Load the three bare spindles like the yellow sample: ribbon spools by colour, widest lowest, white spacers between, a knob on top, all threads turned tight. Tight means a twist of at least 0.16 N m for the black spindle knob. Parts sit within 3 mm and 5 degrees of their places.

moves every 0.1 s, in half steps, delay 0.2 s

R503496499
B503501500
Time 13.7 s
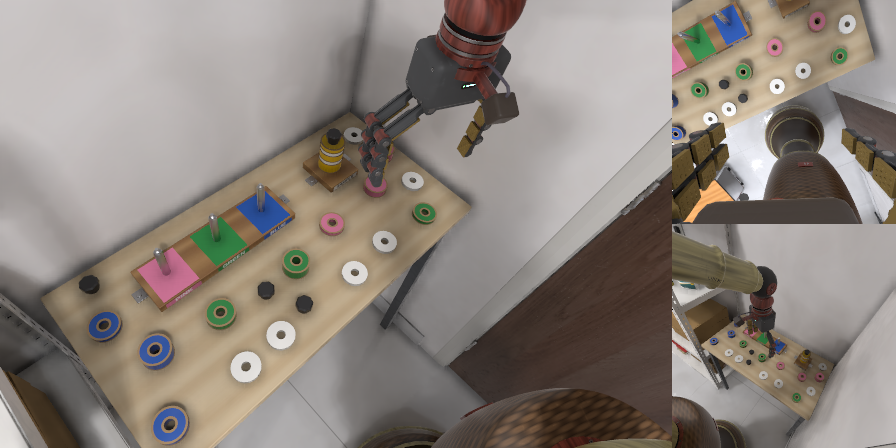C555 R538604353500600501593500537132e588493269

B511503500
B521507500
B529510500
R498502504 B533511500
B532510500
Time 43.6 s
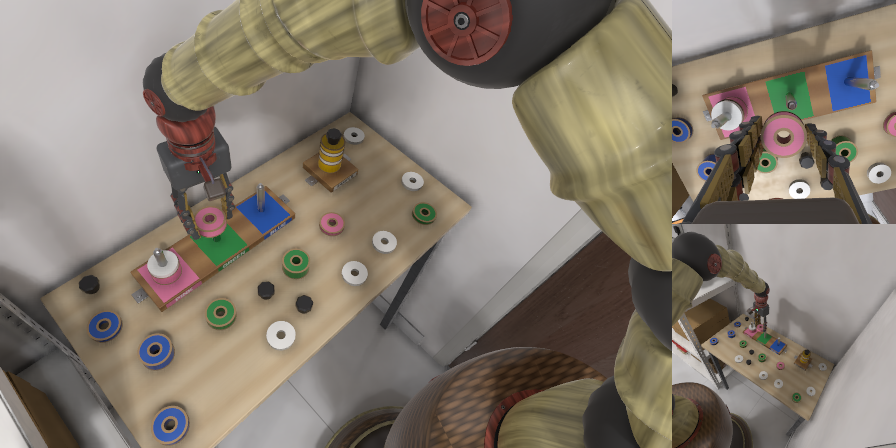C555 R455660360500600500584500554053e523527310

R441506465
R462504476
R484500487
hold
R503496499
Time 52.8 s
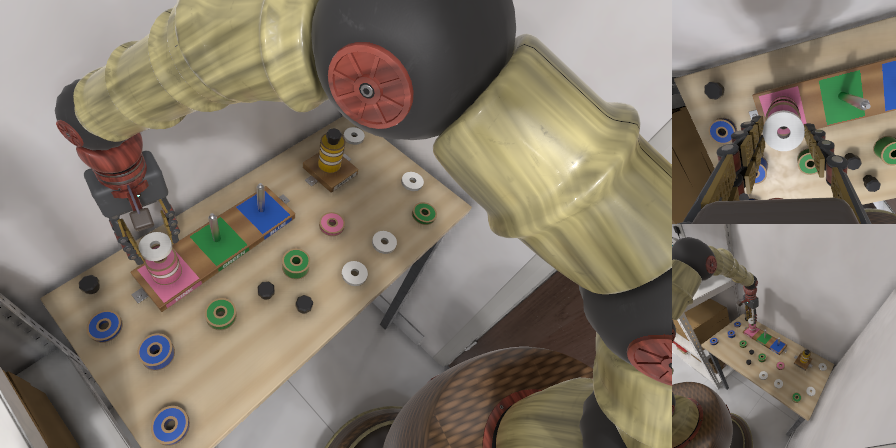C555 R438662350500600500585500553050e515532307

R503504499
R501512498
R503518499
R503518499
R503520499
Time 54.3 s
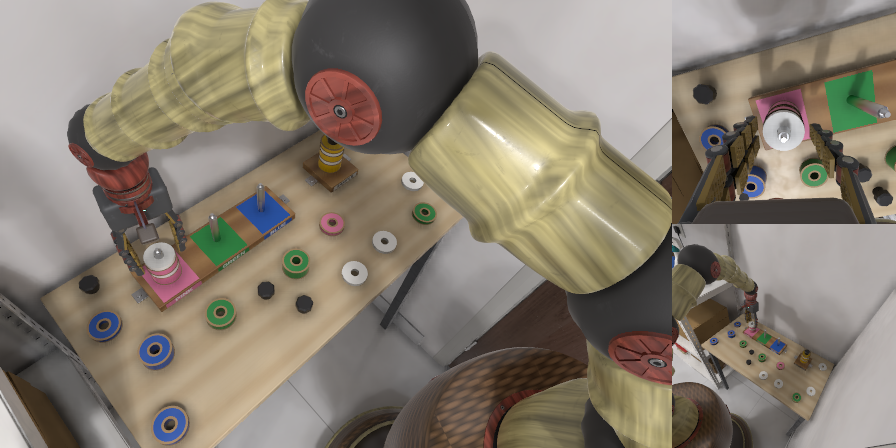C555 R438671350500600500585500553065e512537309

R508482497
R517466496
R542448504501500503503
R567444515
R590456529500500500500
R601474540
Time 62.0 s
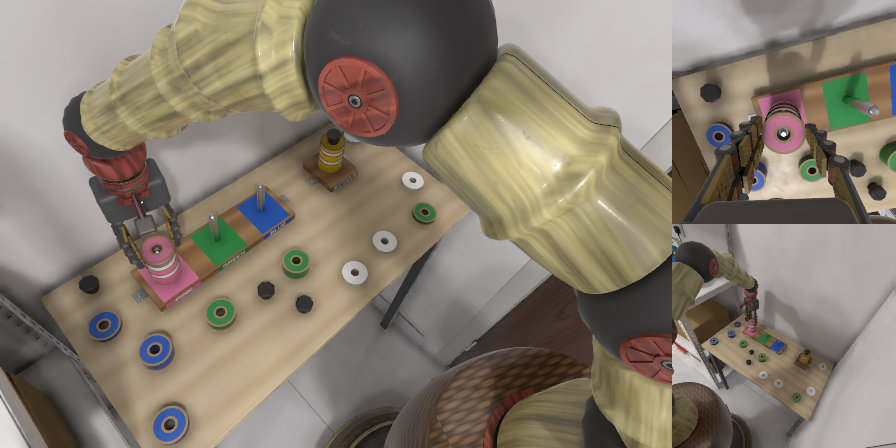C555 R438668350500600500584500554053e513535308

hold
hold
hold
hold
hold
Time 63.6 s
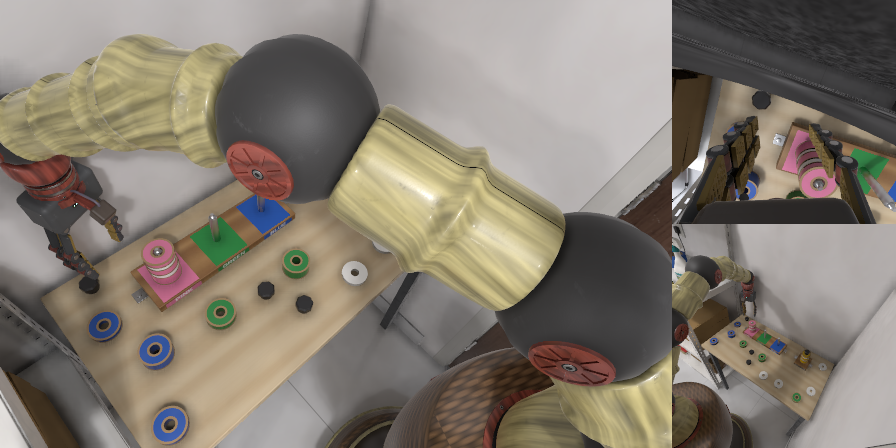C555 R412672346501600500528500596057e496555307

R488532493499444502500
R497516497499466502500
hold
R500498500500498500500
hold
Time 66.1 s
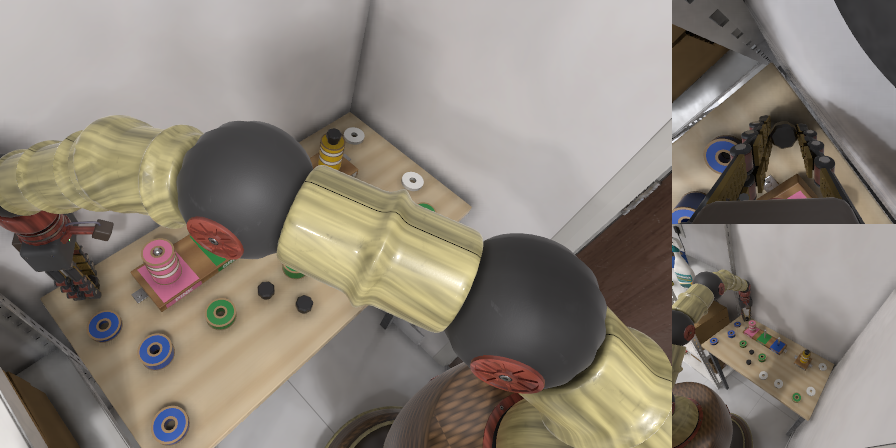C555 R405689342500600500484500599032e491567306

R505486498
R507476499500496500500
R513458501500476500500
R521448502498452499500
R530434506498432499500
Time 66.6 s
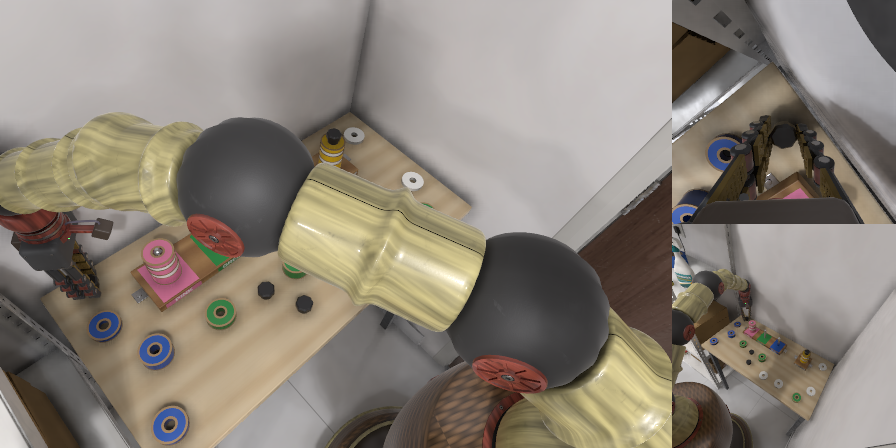C555 R405687342500600500481500598032e492564306

R538428507500422500500
R544426508500416500500
R551428508500412500500
R556434510498408499500
R564442513500406500500
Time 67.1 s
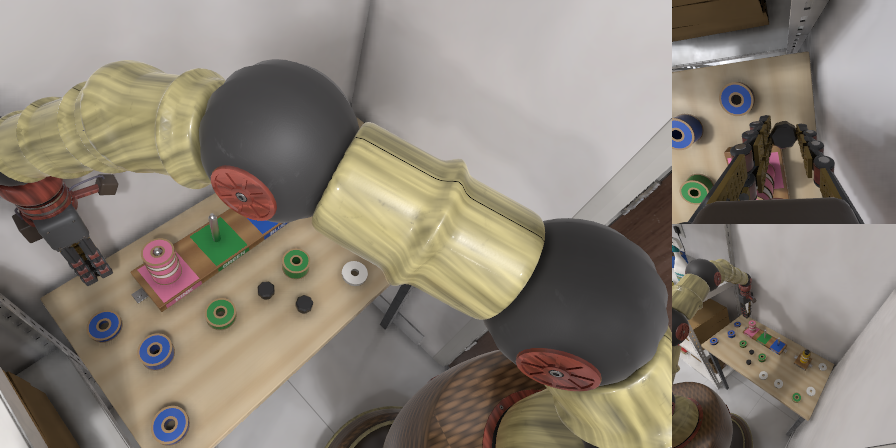C555 R414671344500600500426500567032e500548306

R572458515501406498500
R576472514501408498500
R570486514498412499500
R558496511498418499500
R544500508500426500500
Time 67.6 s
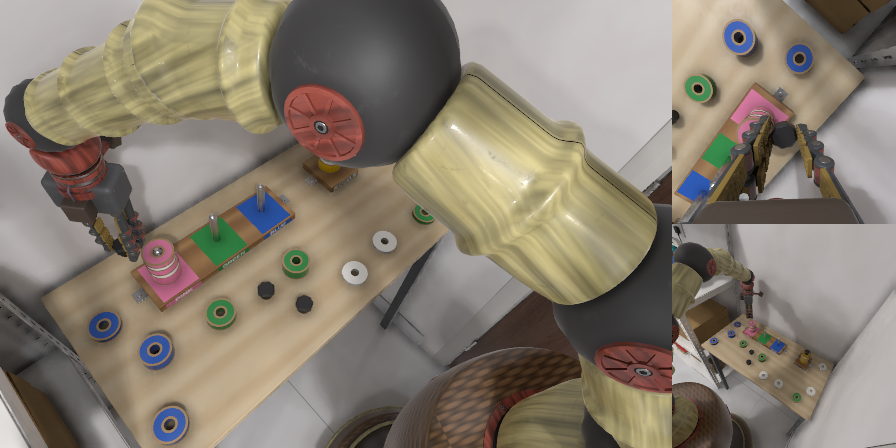C555 R430660348500600500400500492032e512534306

R531500504500436500500
R517500501500460500500
R506496500
hold
hold
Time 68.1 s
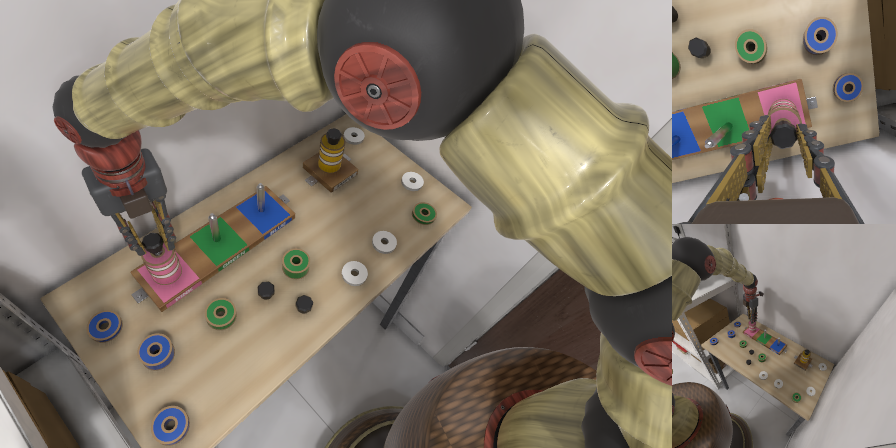C555 R438661350500600500417500444032e515531307

R503500497
R506506496
R503510497
R503508499
R503504499
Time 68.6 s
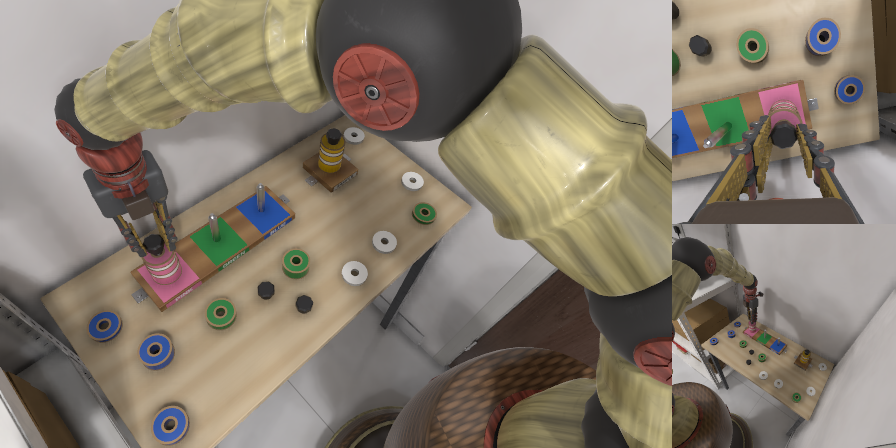C555 R439662349500600500417500444032e515532307

R503500497500506500500
R503498497500546500500
R502498496500590500500
R502498496501614498500
R502498496501618498500
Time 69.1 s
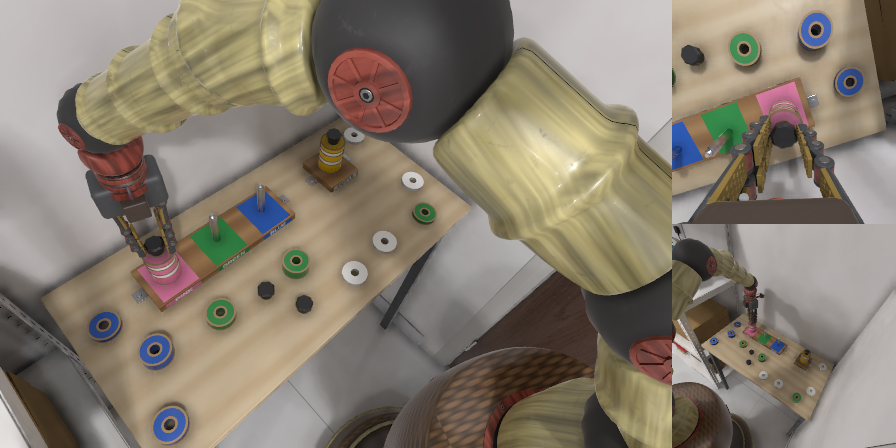C555 R438663350500600500404500471032e515533307

R501498498501620498500
R501498498501620498500
R501498498501620498500
R503498499501618498500
R503498499501618498500
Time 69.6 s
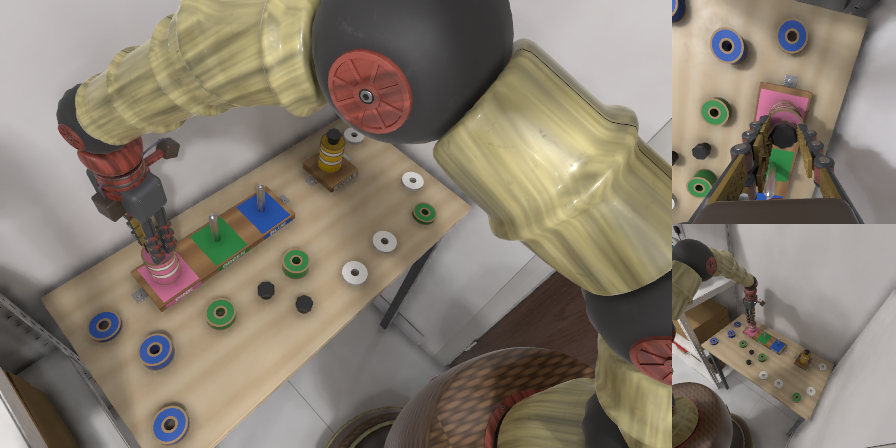C555 R438663350500600500427500568032e514533307

R503498499501618498500
R503498499500620500500
R503498499500620500500
R504498500500620500500
R504498500500618500500
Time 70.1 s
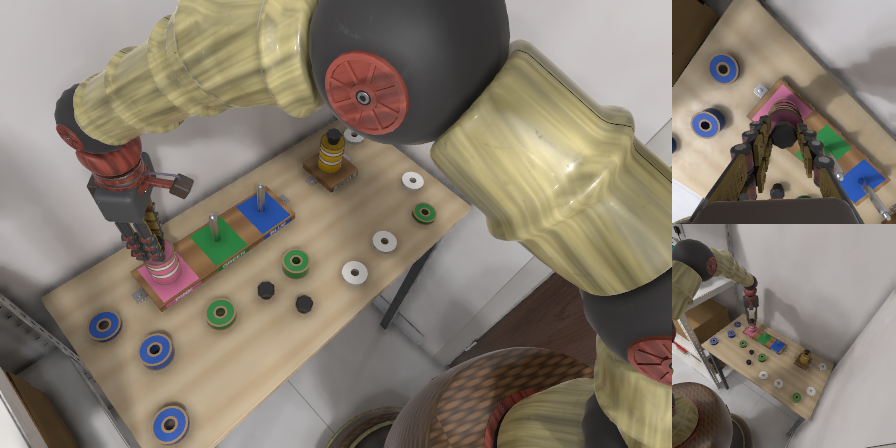C555 R438663350500600500523500597032e514533307

R504498500500618500500
R505498498500618500500
R505498498500620500500
R505498498500620500500
R505498498501620498500
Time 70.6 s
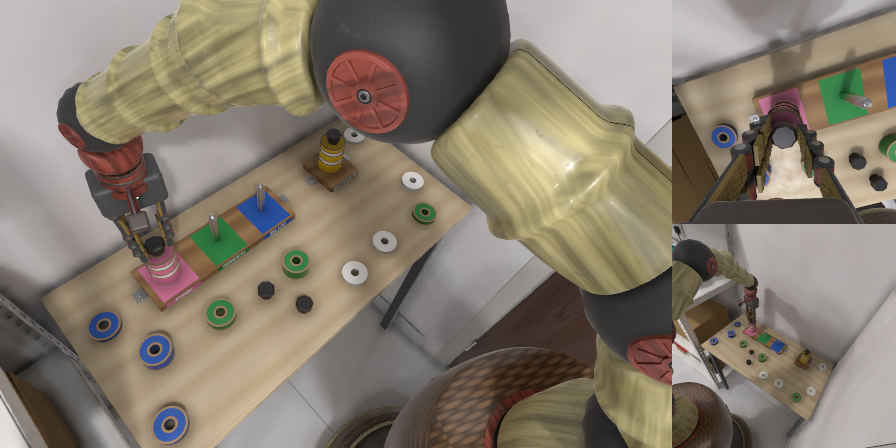C555 R438663350500600500596500529032e514533307

R505498498501618498500
R506498496501618498500
R506498496501618498500
R504498495501620498500
R504498495501612498500
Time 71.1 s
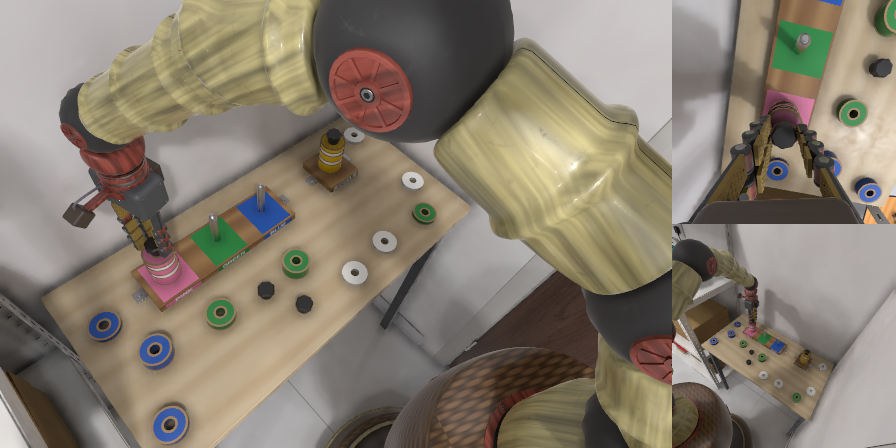C555 R439663350500600500573501432032e515533307

R504498495499572497500
R503496497498530499500
hold
hold
R503498497500498500510
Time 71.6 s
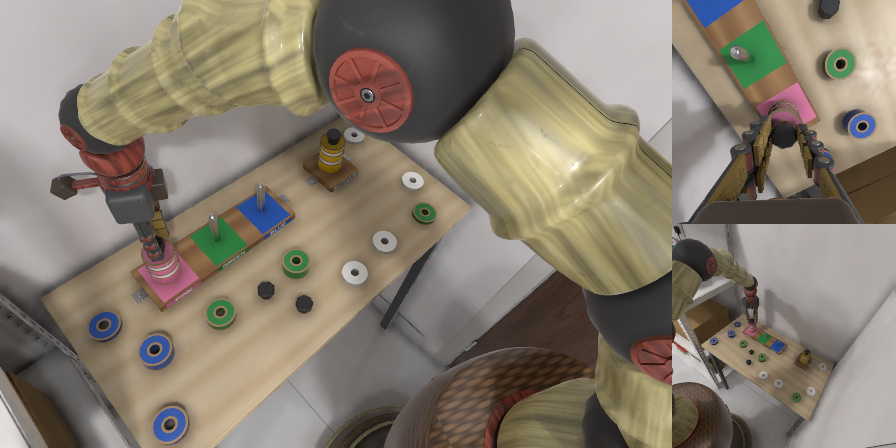C555 R439663350500600500528500404032e515533307

hold
hold
R503498497498500499500
hold
hold
R502494501500492500500
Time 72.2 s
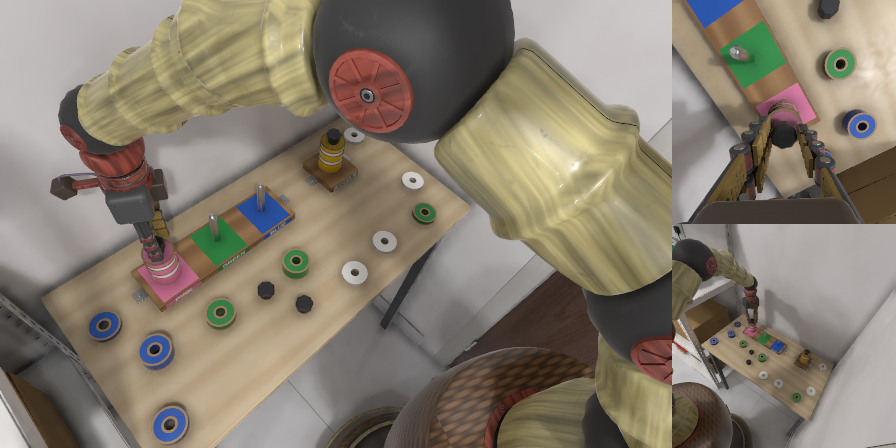C555 R439664350500600500528500404039e514533307

R502494501500454500500
R503494499499410502500
R503496499499386502500
R503496499499382502500
R503496499500382500500
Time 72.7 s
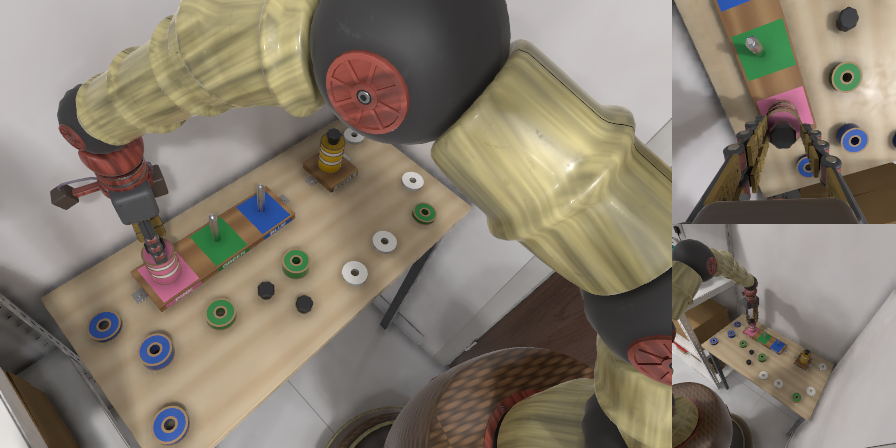C555 R439664350500600500564500424042e515533307

R503496499500380500500
R503496499499380502500
R503496499499382502500
R503496499499382502500
R503496499500382500500
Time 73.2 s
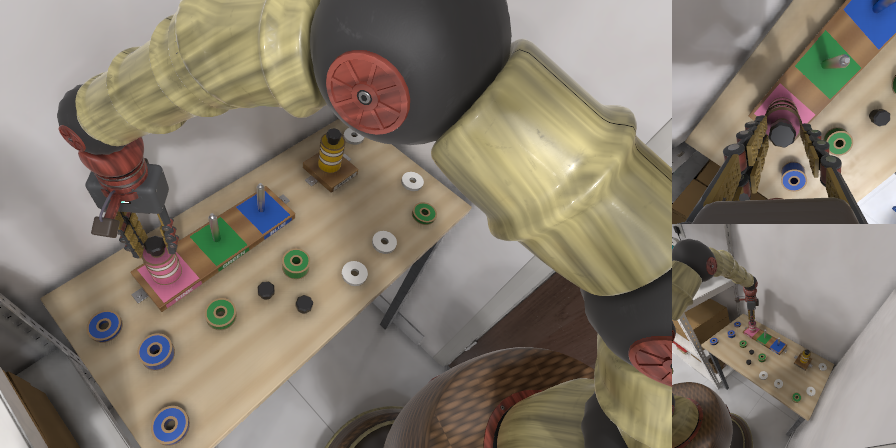C555 R439664350500600500598500518042e515533307

R503496499500382500500
R501496498500382500500
R501496498499380502500
R503496499499380502500
R504496500500382500500
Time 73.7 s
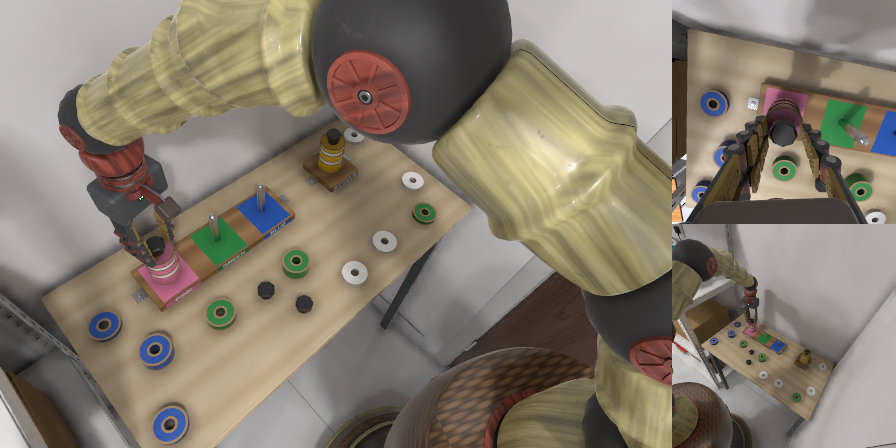C555 R438664350500600500534500594042e514533307

R503496499500382500500
R501496498500382500500
R501496498499382502500
R503496499499382502500
R503496499499380502500
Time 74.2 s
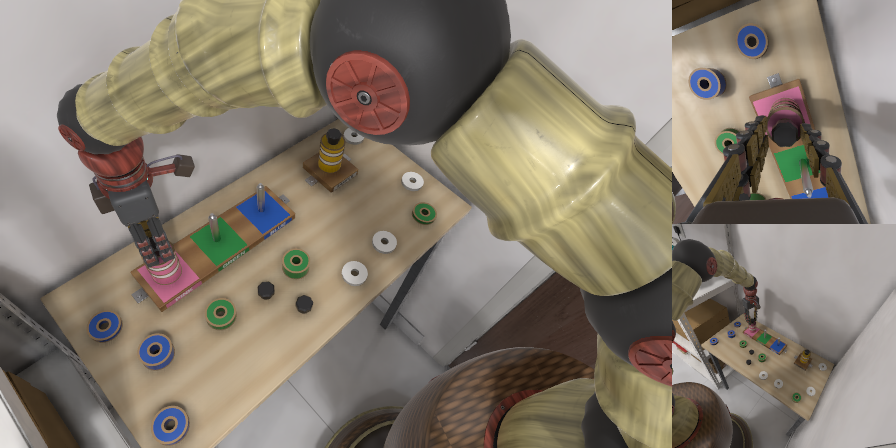C555 R438664350501600500436500577042e514533307

R503496499500380500500
R503496499500382500500
R503496499500382500500
R503496499499390502500
R503496499499428502500
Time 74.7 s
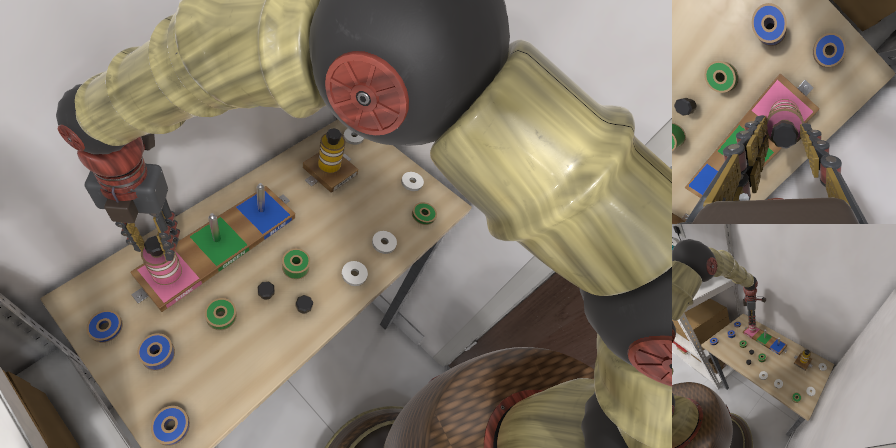C555 R438664350501600500401501483042e514533307

R503496499500470500500
hold
R503496499500500500481
hold
hold
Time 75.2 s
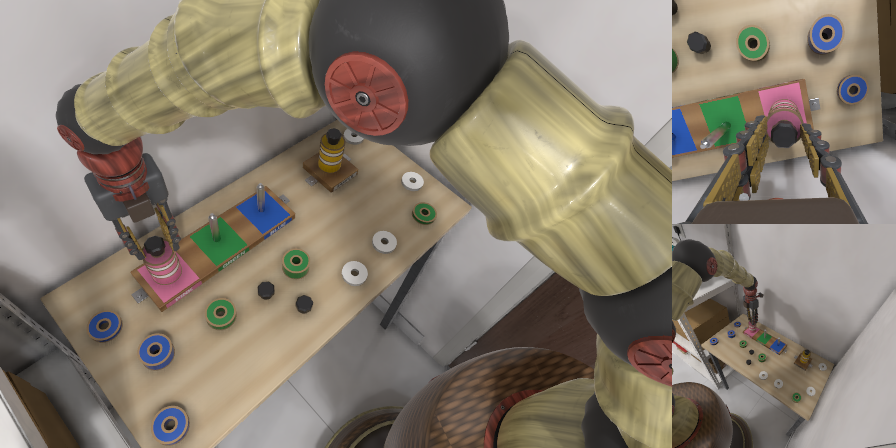C555 R438664350501600500418501443042e514533307

hold
hold
hold
hold
hold
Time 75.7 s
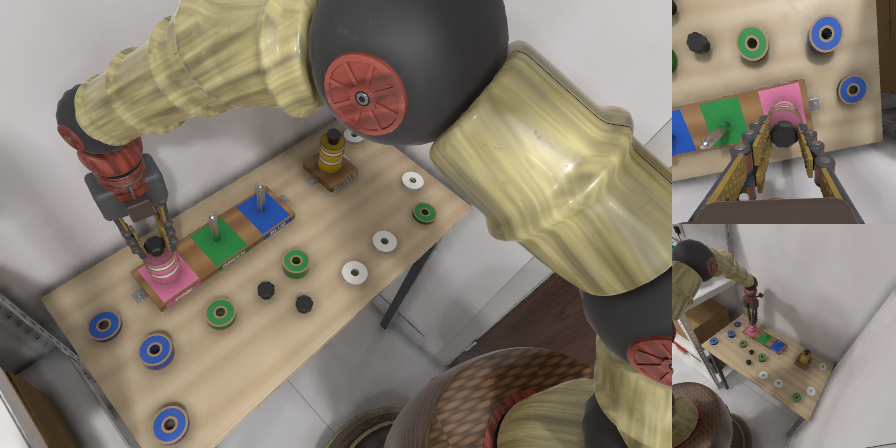C555 R438664350501600500418500443032e514533307

R503496499500508500500
R503496499500546500500
R503496499500590500500
R503496499502614501500
R503496499503618499500
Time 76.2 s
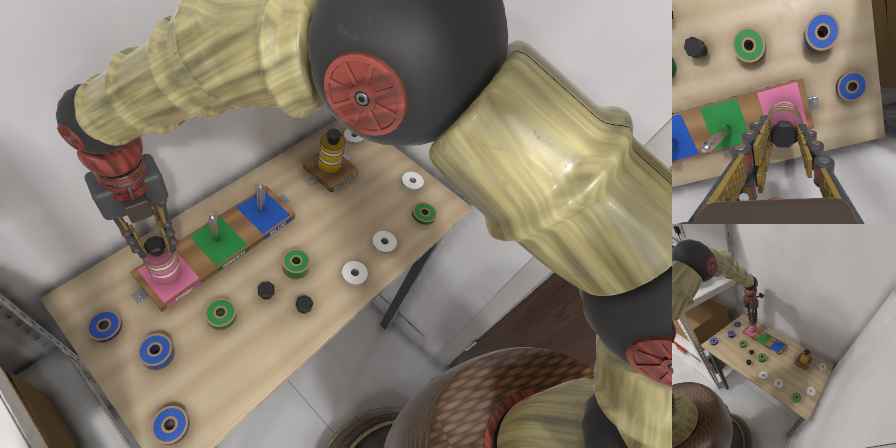C555 R438664350500600500408500462032e514533307

R503496499501618498500
R503496499500618500500
R505496498501618498500
R505496498501620498500
R505496498501620498500
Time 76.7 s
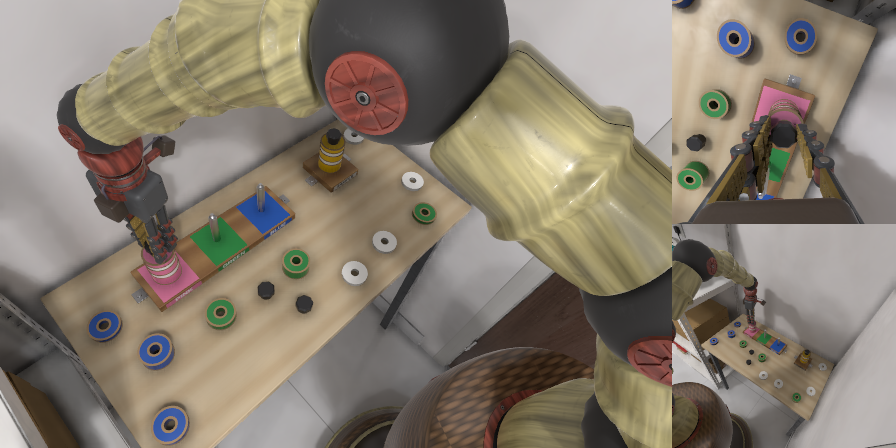C555 R438664350500600500420500560032e514533307

R505496498501618498500
R505496498501618498500
R505496498501620498500
R503496497501620498500
R503496497501618498500
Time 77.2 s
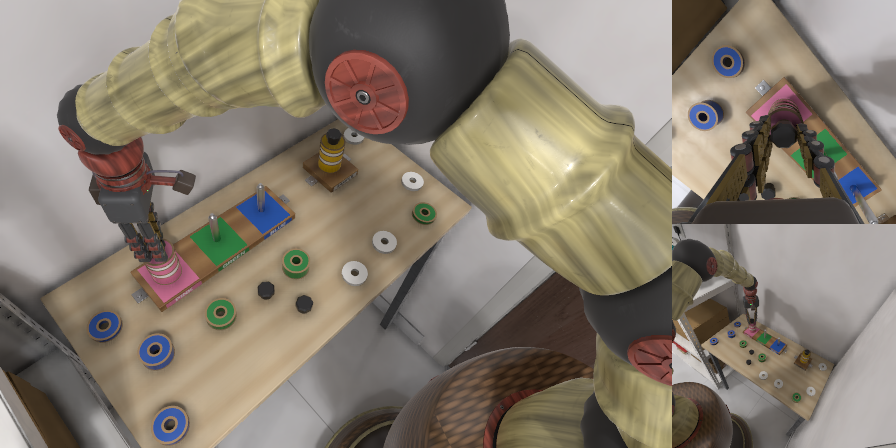C555 R438664350500600500512500599032e514533307

R503496497501618498500
R503496497501618498500
R503496497501620498500
R503496497501620498500
R503496497501618498500
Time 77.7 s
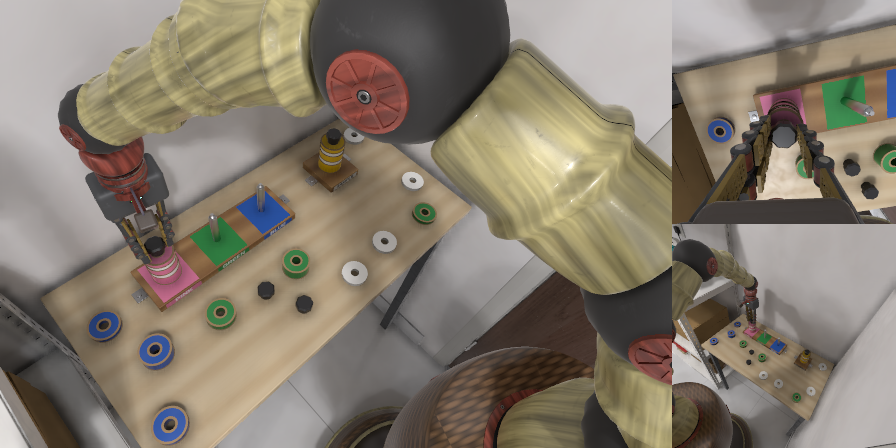C555 R438664350500600500592500540032e514533307

R503496497501618498500
R503496497501620498500
R502496496499620497500
R502496496499618497500
R502496496499610497510
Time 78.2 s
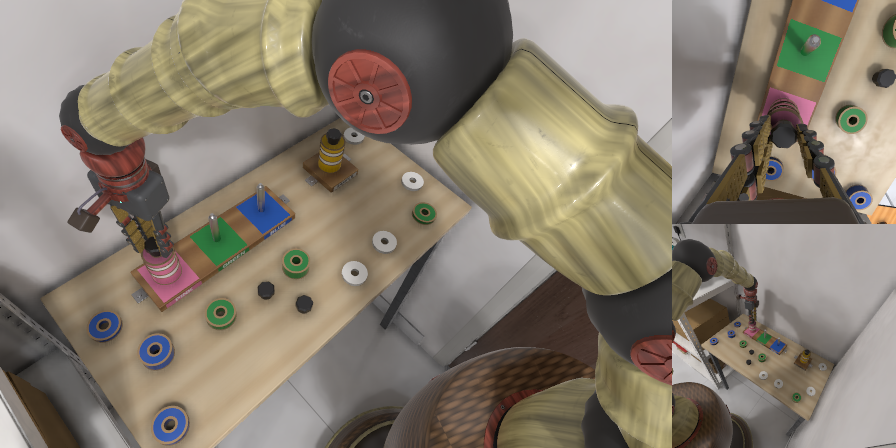C555 R438664350499600500580501440032e515533307

R502496496499572497500
R502496496498530499500
hold
hold
hold
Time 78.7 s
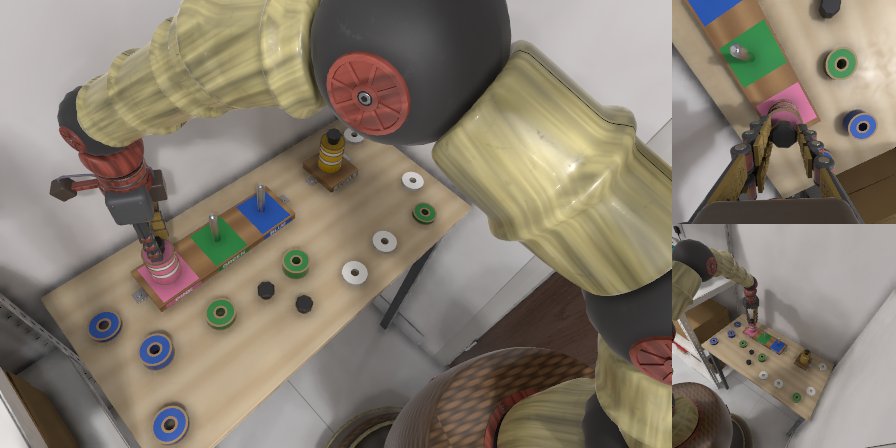C555 R438664350500600500528500404034e514533307

hold
hold
R504494500500454500500
R503494499500408500500
R503496499500382500500
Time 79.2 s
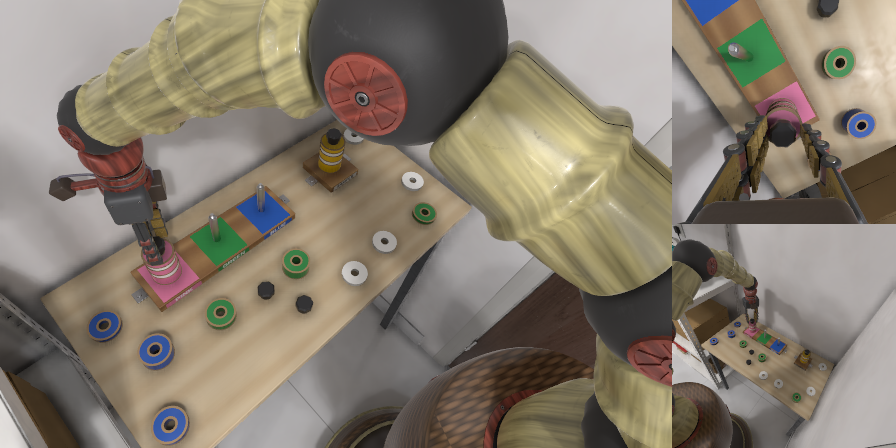C555 R438664350500600500531500405042e514533307

R503498499499382502500
R503496499499382502500
R503496499499382502500
R503496499500380500500
R503496499500380500500
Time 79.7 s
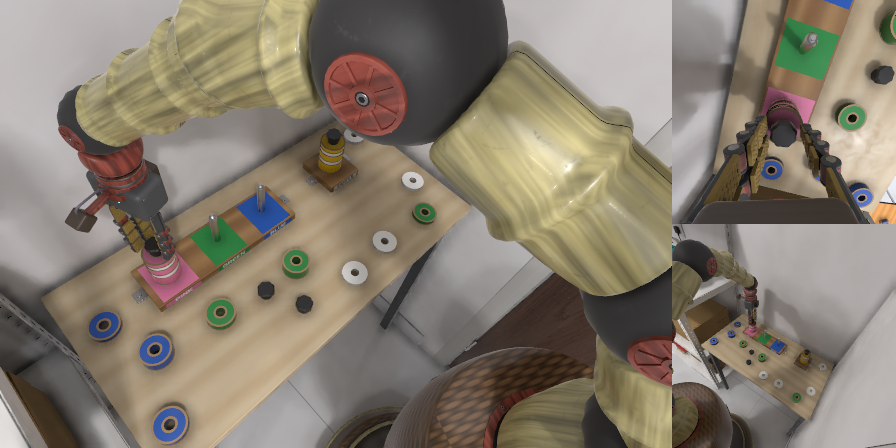C555 R438664350500600500597500476042e514533307

R503496499499382502500
R503496499499382502500
R504496500500382500500
R503494499500380500500
R503496499500382500500
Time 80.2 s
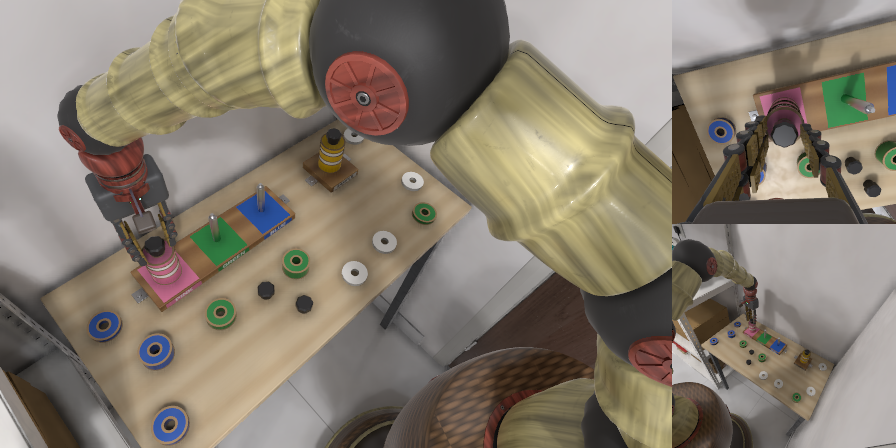C555 R438664350500600500569500572042e514533307

R503496499499382502500
R503496499499382502500
R503496499500380500500
R503496499500380500500
R503496499500382500500
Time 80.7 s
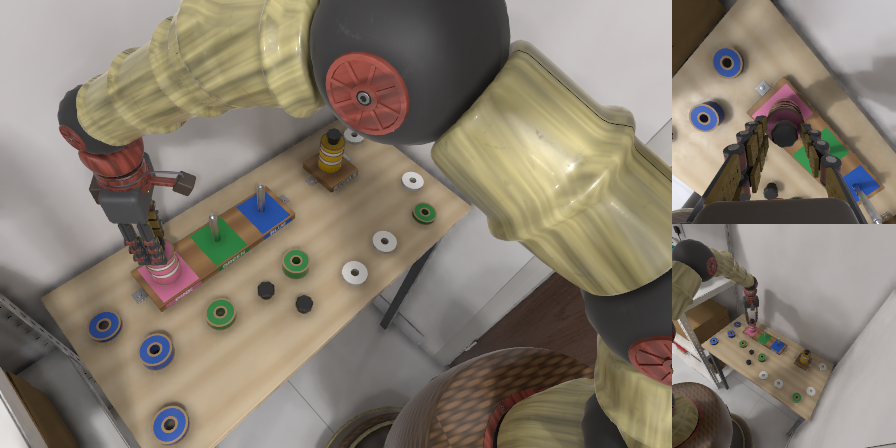C555 R438664350500600500473500596042e514533307

R503496499499382502500
R503496497499382502500
R503496499499382502500
R503496499500382500500
R503496499500380500500
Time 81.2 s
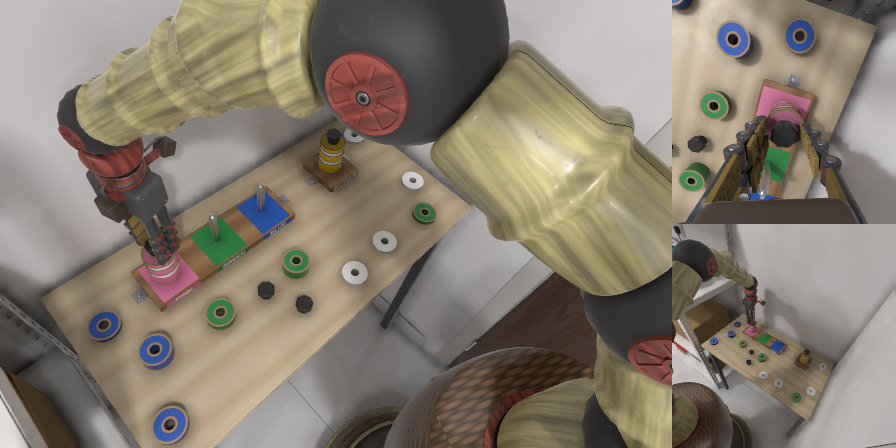C555 R438664350500600500403500525042e514533307

R503496499500388500500
R503496499499428502500
hold
R503496497500496500500
R503496499500500500481
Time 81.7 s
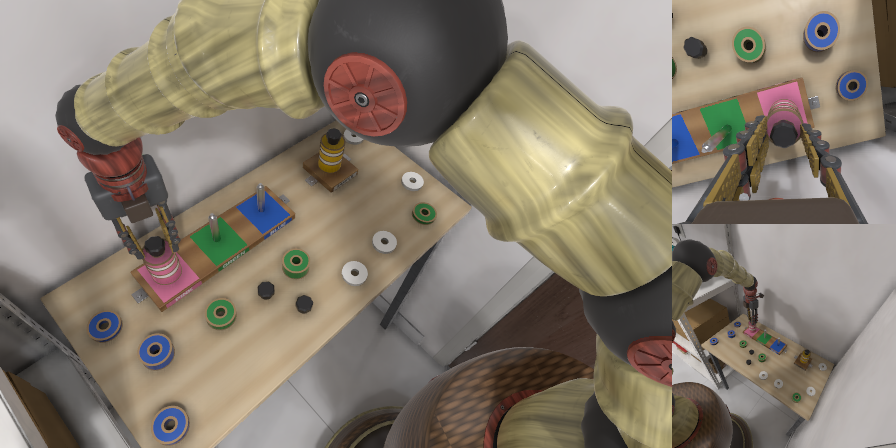C555 R438664350500600500417500444042e514533307

R503496499
hold
hold
hold
hold
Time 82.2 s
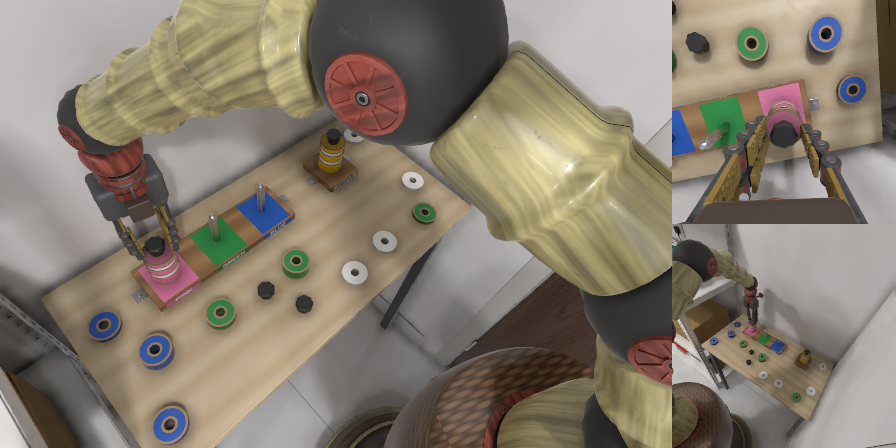C555 R438664350500600500417500444041e514533307

hold
hold
hold
hold
R503496499500508500500
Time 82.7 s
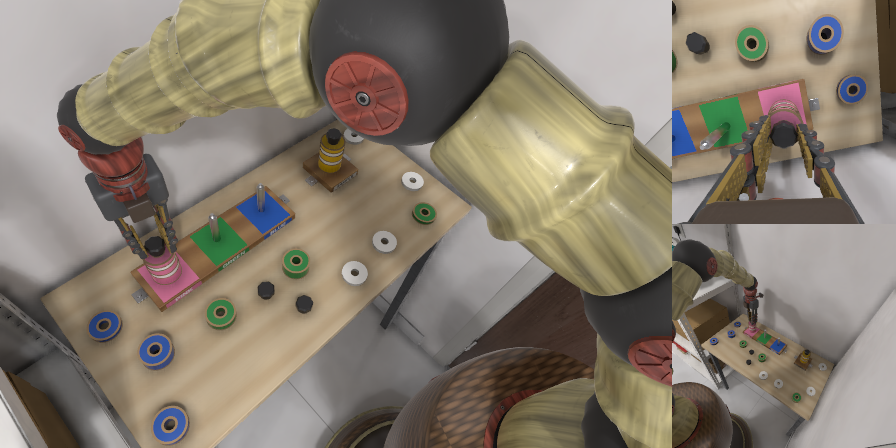C555 R438664350500600500417500444032e514533307

R503496499500546500500
R503496499500588500500
R503496499503612499500
R503496499501618498500
R503496499501620498500
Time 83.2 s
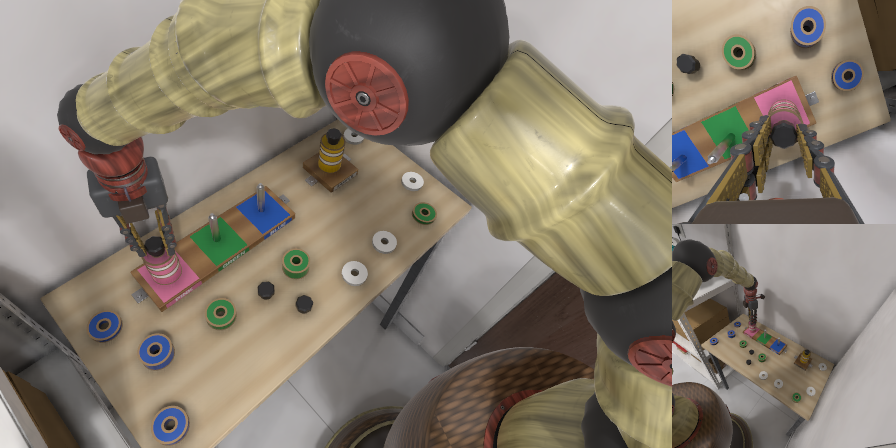C555 R438664350500600500402500481032e514533307

R504496500501620498500
R504496500501618498500
R505496498501618498500
R505496498501618498500
R505496498501620498500
